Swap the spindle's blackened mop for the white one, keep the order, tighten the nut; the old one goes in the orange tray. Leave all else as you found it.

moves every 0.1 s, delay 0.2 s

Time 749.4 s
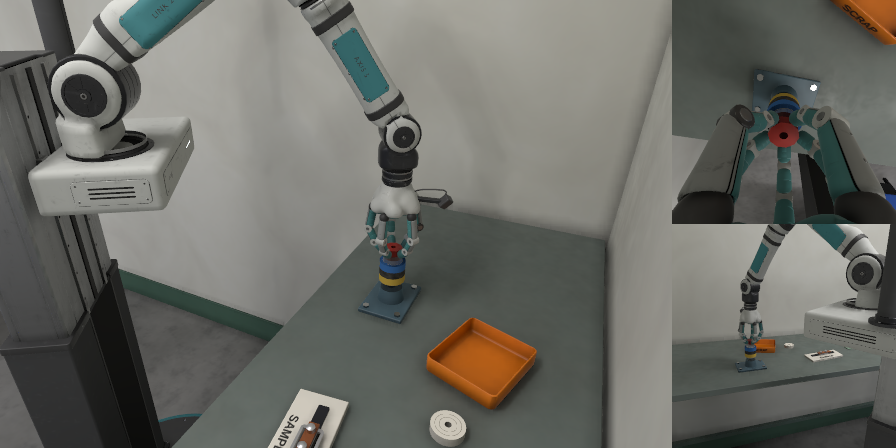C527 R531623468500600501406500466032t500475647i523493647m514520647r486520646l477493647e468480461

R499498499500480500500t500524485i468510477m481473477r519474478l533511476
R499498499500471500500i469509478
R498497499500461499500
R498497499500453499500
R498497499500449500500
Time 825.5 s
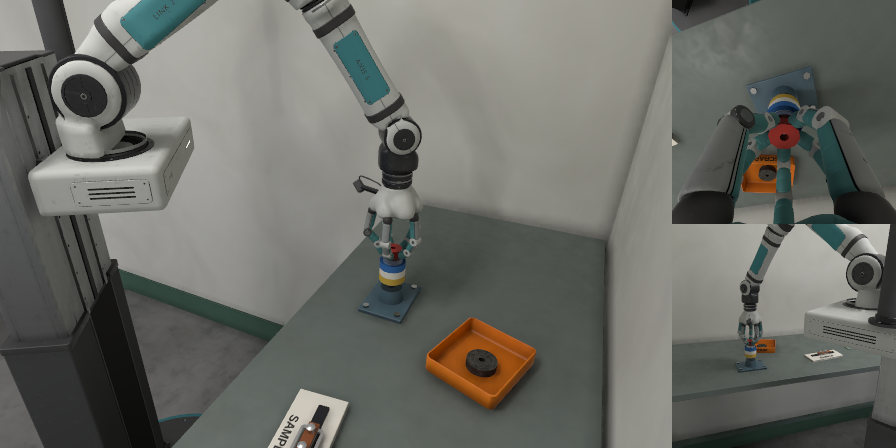C527 R531625468500600500598500478028t500478646i521493646m513518646r487518646l479493646e469481461

R499499499500553499500
R499499499501553500500
R499499499501553500500
R499499499500553500500
R499499499500553500500
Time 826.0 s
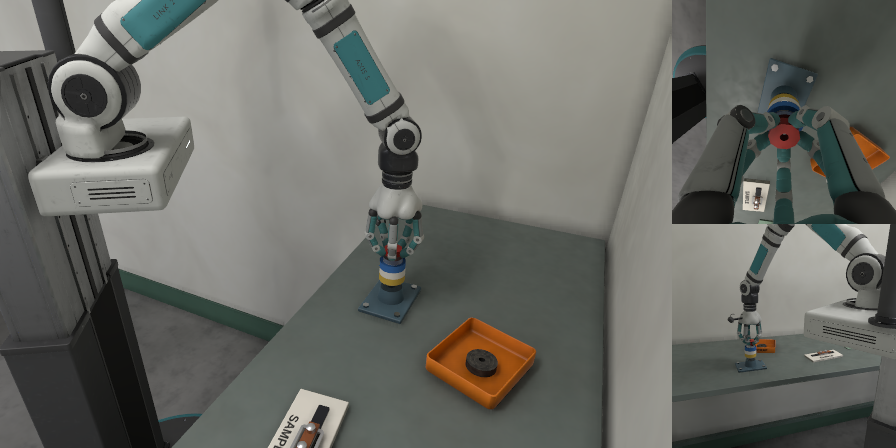C527 R531625468500600500544500410028t500478646i521493646m513518646r487518646l479493646e469481461

R499499499500553499500
R499499499500553499500
R499499499500553500500
R499499499500553500500
R499499499500543500500
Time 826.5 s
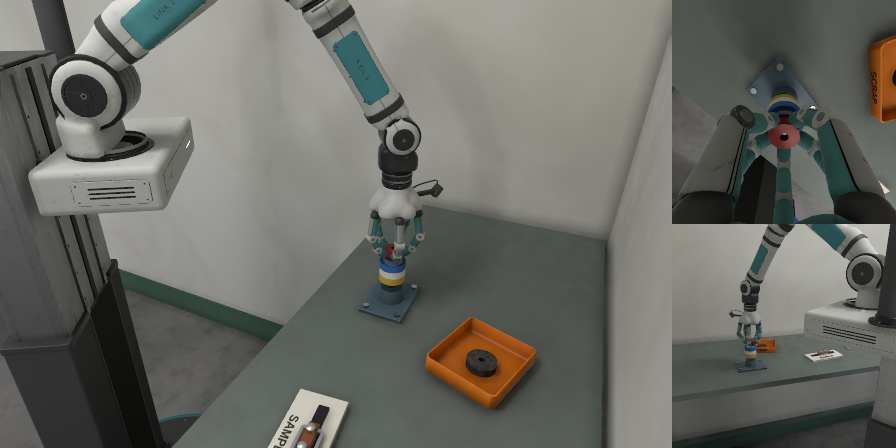C527 R531625468500600500440500420028t500478646i521493646m513518646r487518646l479493646e469481461

R499499499500522500500i467509476l535512474
Rt500524485i469508478m481473477r520472476l533512476
Rt500518490i476506486m485479485r516478484l526510484
hold
Ri476506485
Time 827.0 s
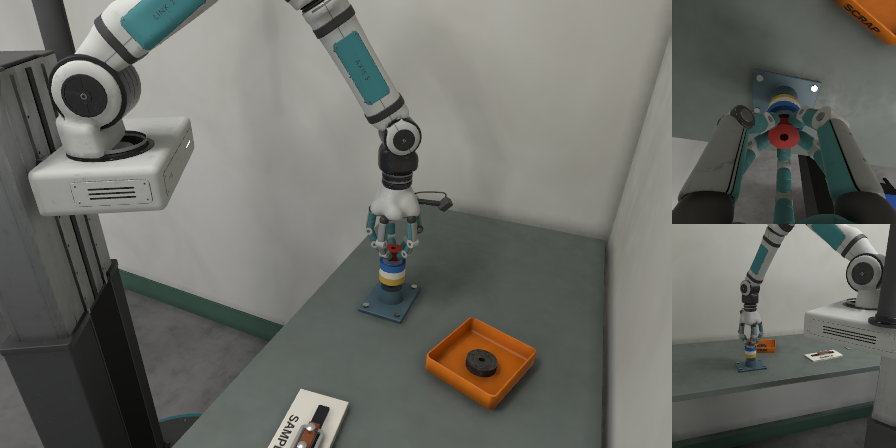C527 R531625468500600500406500467029t500478646i521493646m513518646r487518646l479493647e469481461

Rl526510483
hold
R499500498
hold
Rt500520489i474506484m485477484r517476482l528510482
Rt500522486i471507480m483475480r519474478l531511478
Rt500519489i475507484m485478484r517477483l527510482
R499500499500499500500t500508497i490503495m494491495r507491495l511504495
R499500499500496500500t500499500i500500501m500500501r500500501l500500501
R499500499500491500500i501500500m500501500r500501500l499500500
R499500499499485500500t500499500m501500500r500501500
R499500499499470500500i500499499m501500499r500501499l500500499
